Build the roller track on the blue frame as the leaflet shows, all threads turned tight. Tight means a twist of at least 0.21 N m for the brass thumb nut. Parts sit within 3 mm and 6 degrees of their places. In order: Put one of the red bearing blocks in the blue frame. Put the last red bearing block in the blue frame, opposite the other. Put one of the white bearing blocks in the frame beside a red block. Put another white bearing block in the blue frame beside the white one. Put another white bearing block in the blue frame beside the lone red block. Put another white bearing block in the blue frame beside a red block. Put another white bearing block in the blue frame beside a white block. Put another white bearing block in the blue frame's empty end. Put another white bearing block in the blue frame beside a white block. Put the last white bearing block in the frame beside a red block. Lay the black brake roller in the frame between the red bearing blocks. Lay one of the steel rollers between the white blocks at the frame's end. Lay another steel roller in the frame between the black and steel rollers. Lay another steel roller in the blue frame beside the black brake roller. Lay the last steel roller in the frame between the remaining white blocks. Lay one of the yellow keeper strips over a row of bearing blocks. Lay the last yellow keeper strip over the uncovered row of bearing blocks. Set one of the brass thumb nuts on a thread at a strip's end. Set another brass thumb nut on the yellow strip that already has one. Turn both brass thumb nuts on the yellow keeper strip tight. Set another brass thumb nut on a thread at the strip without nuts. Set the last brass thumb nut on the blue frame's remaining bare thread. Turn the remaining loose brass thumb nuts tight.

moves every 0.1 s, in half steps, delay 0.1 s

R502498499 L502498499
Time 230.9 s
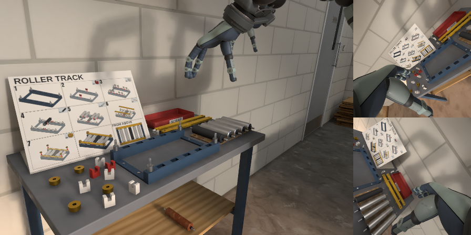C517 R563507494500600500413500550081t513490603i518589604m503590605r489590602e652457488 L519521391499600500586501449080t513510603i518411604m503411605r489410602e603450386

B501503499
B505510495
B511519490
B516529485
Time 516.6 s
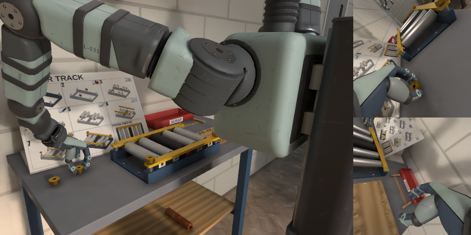C517 R550550508500600501406500535044t512511604i520568605m505568605r492534555e594451458 L429594412500600500450500413018t513475604i520445605m506444605r492466551e442492356

L501446499t502477491i498512497m499513495r500500498
L504420501t501479492i498511497m499512495r500499498
L514404511t501481493i499510497m500511496
L527404524t501483494i499509497m500510496r500499499
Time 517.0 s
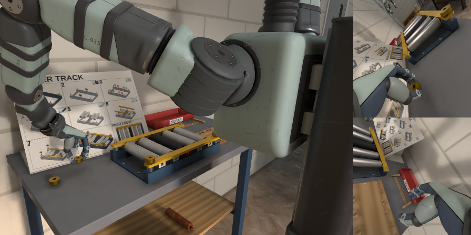C517 R550549508501600501406500535044t512511604i520568605m505568605r492534555e594451458 L429581413500600500450500413018t513475604i520445605m505443605r492466549e447482353

L549430547500502500500t500485495i499508497m500509497r500499499
L571460568500504500500i499507498e520472531
L583484581i499508498e514486548
L589494586500502500500t501481493i499509497m500511496r500499499e514492562
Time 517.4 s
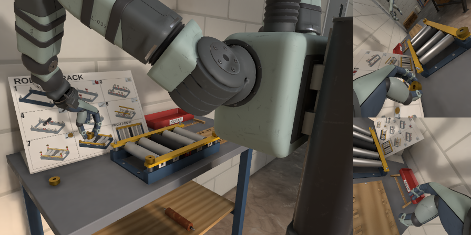C517 R550549508500600501406500535044t512511604i520568605m505568605r492534555e594451459 L440569424500600500449500414019t512476604i520445605m505443605r492464548e452474358

L590498588500504500500t502479493i498510497e517496571
L592498589m500512495e520500574
L592498586500502500500t502479492
L592498586500502500500
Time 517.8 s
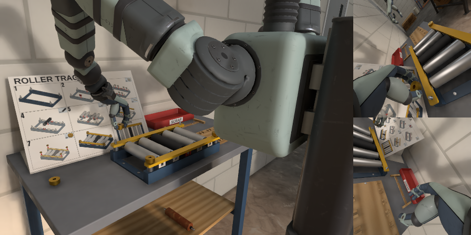C517 R550550508500600501406500535044t512511604i520568605m505568605r492534555e594451458 L459569443500600500447500415018t512476604i520446605m505443605r492464547e456474374

L590498588503504500500
L590500588503504500500
L589500586
L589498586500502500500
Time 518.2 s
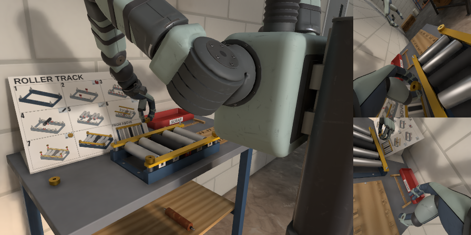C517 R550550508500600500406500535044t512511604i520568605m505568605r492534555e594451458 L478569462500600500445500416018t512475604i520446605m505443605r492464547e464476390

L589498586500504500500
L586502584t502480493
L573512571503502500500
L558522555503502500500
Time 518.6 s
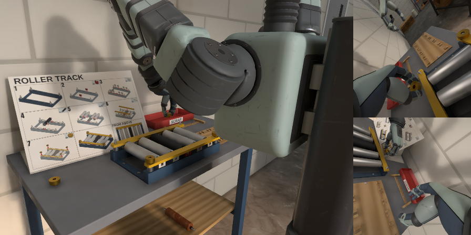C517 R551550508500600500406500535044t512511604i520568605m505568605r492534555e594451458 L495569479500600499444499417018t512475604i520446605m505443605r492464547e473479402

L534526531
L514524511
L503514500t502481494i499509497m500511496
hold
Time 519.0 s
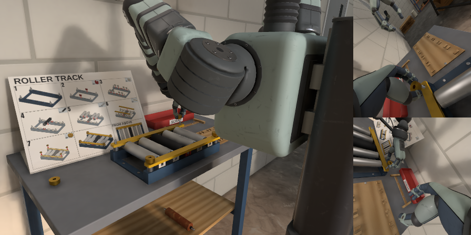C517 R551550508500600500406500535044t512511604i520568605m505568605r492534555e594451458 L503575487500600500443500418018t512476604i520446605m505443605r492464547e478486410

hold
Lt502481494
Lt502482494i498508498
Lm500510496
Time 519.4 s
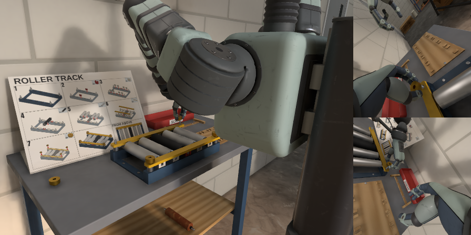C517 R551550508500600500406500535044t512511604i520568605m505568605r492534555e594451458 L503575487500600500443500418018t512476604i520446605m505444605r492464547e479486410

hold
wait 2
Lt502483494
L499498496
Li499508497
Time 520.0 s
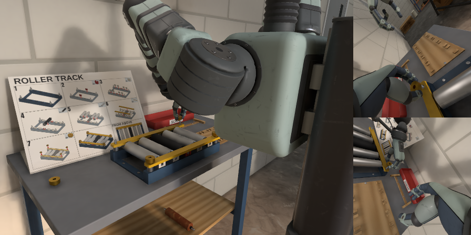C517 R551550508500600500406500535044t512511604i520568605m505568605r492534555e594451458 L503575487500600500443500418019t512476604i520446605m506443605r492464547e478486410

hold
Lt502481494
Lt502480493i499509497m499511496
Lt502478492i498510497m499512495
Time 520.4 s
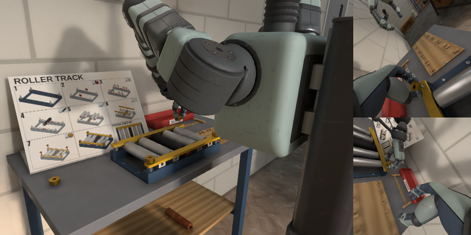C517 R551550508500600500406500535044t512511604i520568605m505568605r492534555e594451458 L503575487500600500443500418018t512476604i520446605m506444605r492464547e478486410

L503500500501500499500
L507502501503500497500
L507506501504500496500
L507508501504500496500
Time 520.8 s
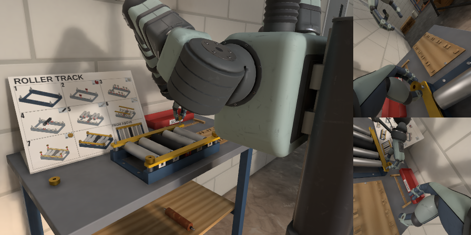C517 R551550508500600500406500535044t512511604i520568605m505568605r492534555e594451458 L504575488501600501443502418018t512476604i520446605m505444605r492464547e478487410

L504510499
L503508497
L501508496
hold
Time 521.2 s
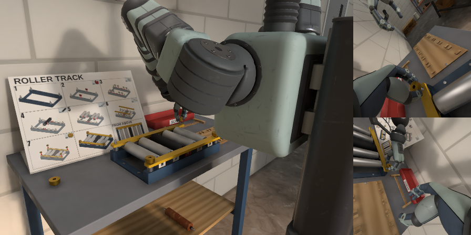C517 R551549508500600501406500535044t512511604i520568605m505568605r492534555e594451458 L505576488503600503443504418018t512476604i520446605m505444605r492464547e477489410

hold
L500504497
L501500496
L501496496
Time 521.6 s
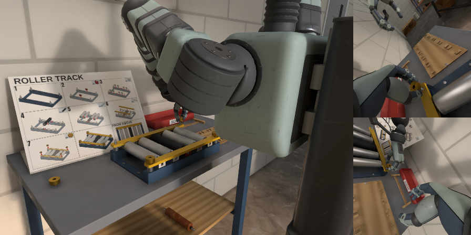C517 R551550508500600500406500535044t512511604i520568605m505568605r492534555e594451459 L505576488503600503443504418018t512476604i520446605m505444605r492464547e478489410

L501494496
L500494497501502501500
L500494497
hold
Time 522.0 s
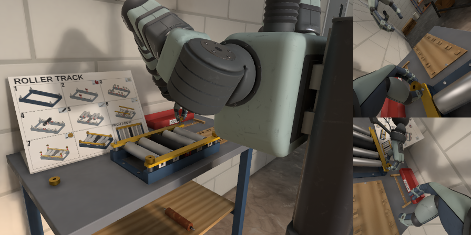C517 R551550509500600500406500535044t512511604i520568605m505568605r492534555e594451458 L505576488502600503442504418018t512476604i520446605m505444605r492464547e478488410

Lt503479493i499509497m500511496
hold
hold
hold
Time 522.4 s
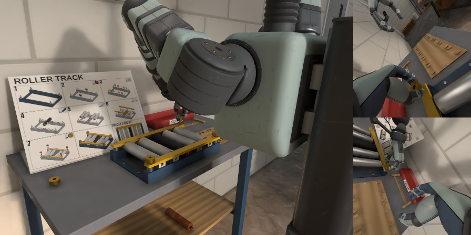C517 R551550508500600500406500535044t512511604i520568605m505568605r492534555e594451458 L505576488502600503442504418018t513476604i520446605m506444605r492464547e478488410

L501500493501500501500t502481493i499508497
L501500490m499510496
L500504492501498501500t502482494i498508498
L499508496t502481493m499511496
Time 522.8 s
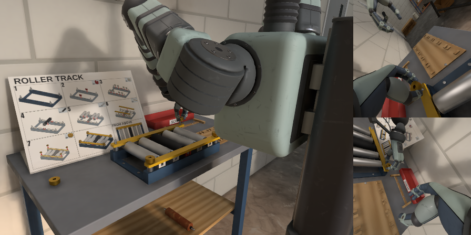C517 R551550508500600500406500535044t512511604i520568605m505568605r492534555e594451458 L505576487502600504442504418018t513476604i521446605m506444605r492464547e478487410

L500508497t502479493i498509498
hold
hold
L499504499499500501500t501480493i499510497
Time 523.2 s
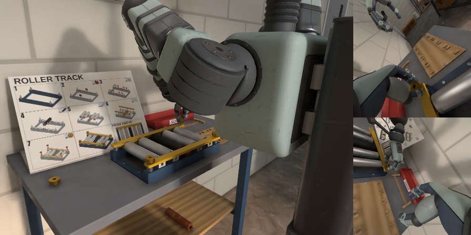C517 R551550508500600501406500535044t512511604i520568605m505568605r492534555e594451459 L505576487502600504443504418018t513476604i520445605m505444605r492464547e478488410

hold
Lt500481493i499509497m500510496
hold
L500494497t501483494i498508497m500510496
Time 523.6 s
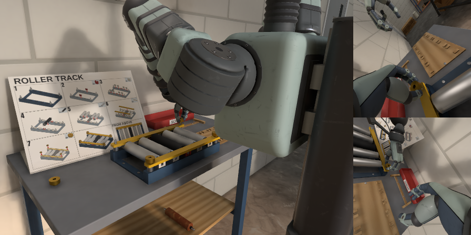C517 R551550509500600500406500535044t512511604i520568605m505568605r492534555e594451459 L505577487501600504443504418018t513476604i520446605m505443605r492464547e478488410

L499488496501502501500
L499484496e493498496
L500486497t502480493m500511496
hold
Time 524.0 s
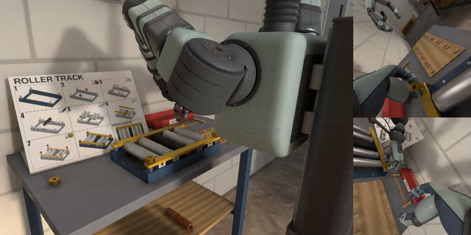C517 R551550508500600500406500535044t512511604i520568605m505568605r492534555e594451458 L505576487500600504442503419018t512476604i520446605m505444605r492464547e478487410

L499496499t502478492i499509497m500512495
hold
hold
Lt502479492
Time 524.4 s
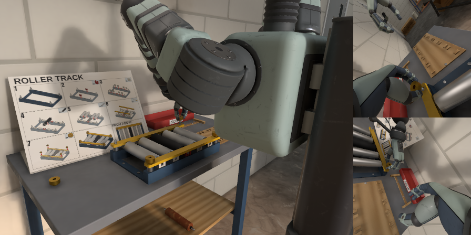C517 R551550508500600500406500535044t512511604i520568605m505568605r492534555e594451458 L505575487500600504442503419018t512476604i520446605m506444605r492464547e477487409

hold
hold
L500502497500500497500
L501506499499500496500
L500510497
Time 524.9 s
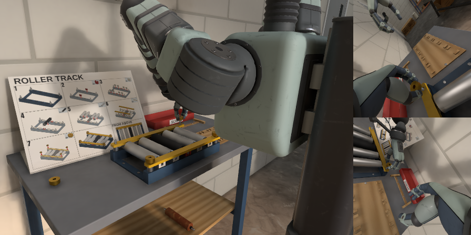C517 R551550508500600500406500535044t512511604i520568605m505568605r492534555e594451458 L505576488502600503442504418018t512476604i520446605m506444605r492464547e477488409

L500510497
L500506497
hold
hold
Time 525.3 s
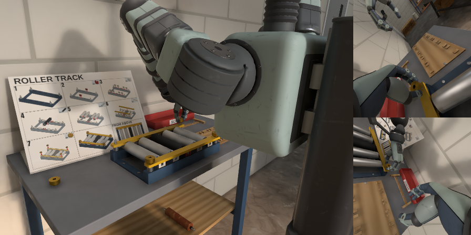C517 R551550508500600500406500535044t512511604i520568605m505568605r492534555e594451458 L505577488502600503442504418018t512476604i520446605m506443605r492464547e477489410

L501494496
L501486496
L501482499
L501484499
L500490497
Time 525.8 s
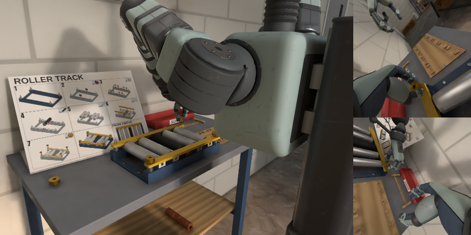C517 R551550508500600500406500535044t512511604i520568605m505568605r492534555e594451458 L505575488502600503442504418018t512476604i520446605m506443605r492464547e477487409

L500494497501500499500
L500498497
hold
hold
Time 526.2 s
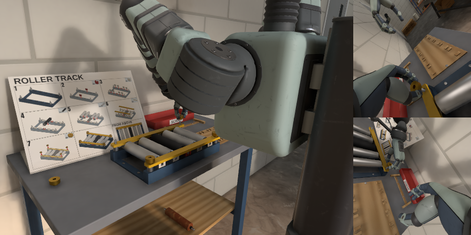C517 R551550508500600500406500535044t512511604i520568605m505568605r492534555e594451458 L505574488503600504442505419018t512476604i520446605m506443605r492464547e477487409

Lt503480493
hold
hold
L499504496500500503500
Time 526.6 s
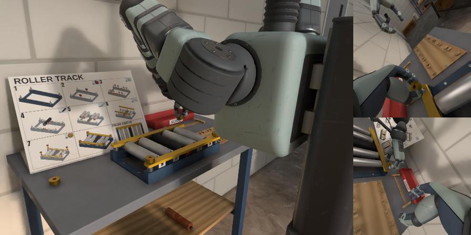C517 R551550508500600500406500535044t512511604i520568605m505568605r492534555e594451458 L505574488503600504442505419018t513476604i520446605m506444605r492464547e477487409

L499510496
L499514496
L500512497
L500506497501500501500
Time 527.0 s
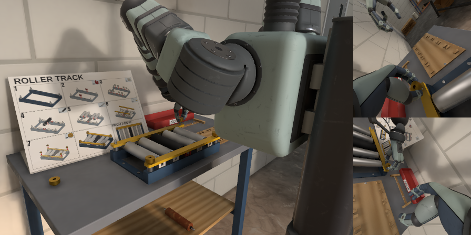C517 R551550508500600500406500535044t512511604i520568605m505568605r492534555e594451458 L505577488502600504442504418018t513476604i520446605m506444605r492464547e477488410

hold
hold
L501492496
L501488496
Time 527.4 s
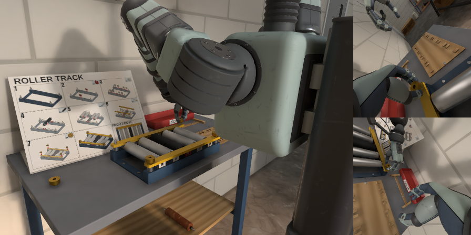C517 R551550508500600500406500535044t512511604i520568605m505568605r492534555e594451458 L505577488501600504442504418018t513476604i520446605m506444605r492464547e477488410

L500484497
L500484497
L500488497
hold
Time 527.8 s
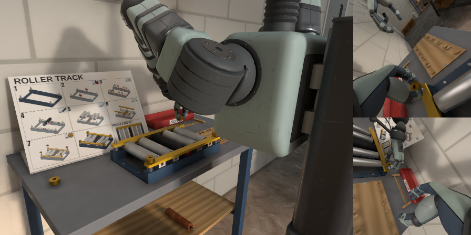C517 R551550508500600500406500535044t512511604i520568605m505568605r492534555e594451458 L505575487501600504442504419018t513476604i520446605m506444605r492464547e477487409

hold
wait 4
L500502500500500497500
L499506501499500496500
L497508500497500497500
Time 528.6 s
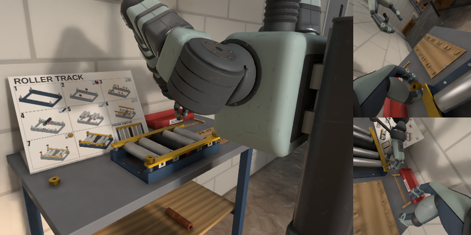C517 R551550508500600500406500535044t512511604i520568605m505568605r492534555e594451458 L505575488502600504442504419018t513476604i520446605m506444605r492464547e477487409

L499510499
L500510497499500499500
L501508496
L500506497t501479493i498508498m499511496
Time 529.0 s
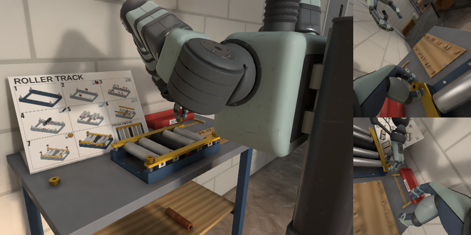C517 R551550508500600500406500535044t512511604i520568605m505568605r492534555e594451458 L505577488503600502442504418018t513476604i520446605m506444605r492464547e477490410

hold
hold
hold
L500492500t500481493
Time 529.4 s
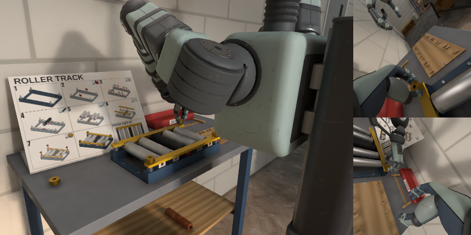C517 R551550508500600500406500535044t512511604i520568605m505568605r492534555e594451458 L505578488504600502442504418018t513476604i520445605m505444605r492464547e477490410

L500486500501500501500m500510496
L500482500t499482494
L501482499i499508498
L500488497
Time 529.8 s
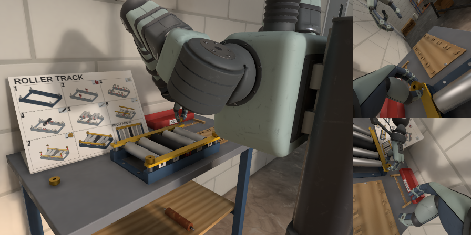C517 R551550508500600500406500535044t512511604i520568605m505568605r492534555e594451458 L505576488503600502442504418018t513476604i520445605m505444605r492464547e477489410

hold
hold
Lt501483494i499507498m500510496
Li499506498
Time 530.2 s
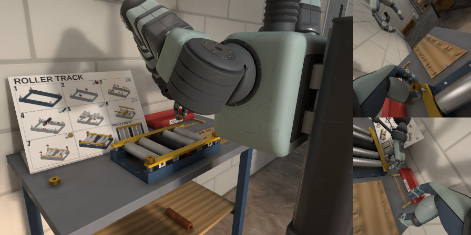C517 R551550508500600500406500535044t512511604i520568605m505568605r492534555e594451458 L505575488503600502442504418018t512476604i520446605m505444605r492464547e477488410

hold
Li499507498
Lt502481494i499508498m500511496
Lt502480493
hold
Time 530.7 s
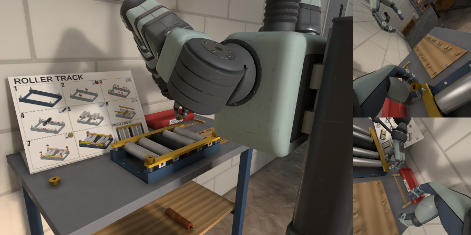C517 R551550508500600500406500535044t512511604i520568605m505568605r492534555e594451458 L505575488503600502442504418018t512476604i520446605m505443605r492464547e477488410

hold
L501502499504500501500
L501508499t502482494
L503512497503500503500
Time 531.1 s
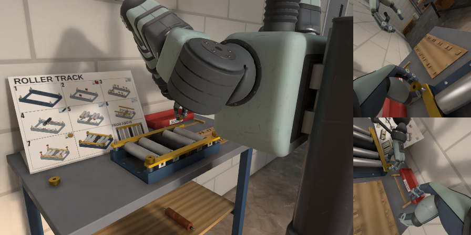C517 R551550508500600500406500535044t512511604i520568605m505568605r492534555e594451458 L505576488502600504442505419018t512476604i520446605m505443605r492464547e477488410

L501512499503500503500
L501510496
L501514496
hold
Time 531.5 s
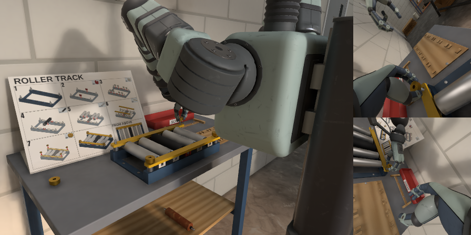C517 R551549508500600501406500535044t512511604i520568605m505568605r492534555e594451459 L505577489501600506442506419018t512476604i520446605m505443605r492464547e477489410

hold
hold
L500504494
L500498494496500499500
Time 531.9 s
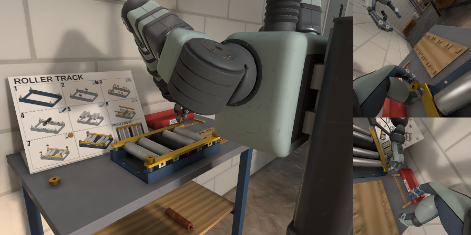C517 R551550508500600500406500535044t512511604i520568605m505568605r492534555e594451459 L505577489501600506442505419018t512476604i520446605m505443605r492464547e477489410

hold
hold
hold
hold
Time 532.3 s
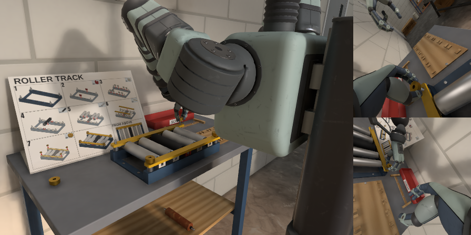C517 R551550508500600500406500535044t512511604i520568605m505568605r492534555e594451459 L505576489502600504442504418018t512476604i520446605m505443605r492464547e477488410

hold
hold
hold
L500496494
L500494494503500500500
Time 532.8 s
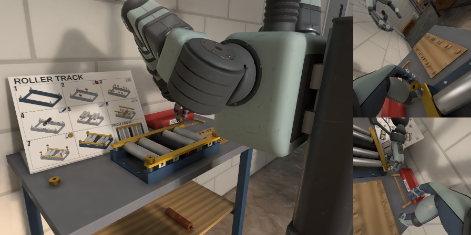C517 R551550508500600500406500535044t512511604i520568605m505568605r492534555e594451458 L505576488502600504442504418018t512476604i520446605m505443605r492464547e477488410

L500492494504500499500t503482494
L500494494506500497500
L500494494506500497500
L500496494504500499500
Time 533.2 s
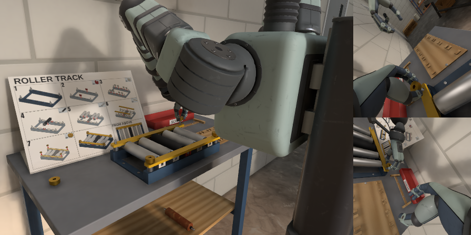C517 R551550508500600500406500535044t512511604i520568605m505568605r492534555e594451458 L505576488503600507442507419018t513476604i520446605m505444605r492464547e476488409

hold
hold
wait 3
L500500497
L500502500499500501500
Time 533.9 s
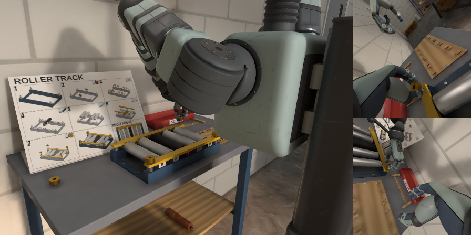C517 R551550508500600500406500535044t512511604i520568605m505568605r492534555e594451458 L505575488503600508442508419018t513476604i520446605m505444605r492464547e476487409

L500506500
L501506499
L500506497
L500506497
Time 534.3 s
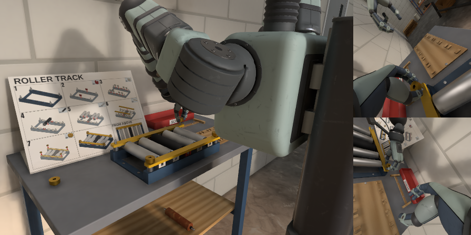C517 R551550508500600500406500535044t512511604i520568605m505568605r492534555e594451458 L505577488503600507442507419018t513476604i520446605m505444605r492464547e476488409

hold
hold
hold
Lt500482494i499507497m499510496
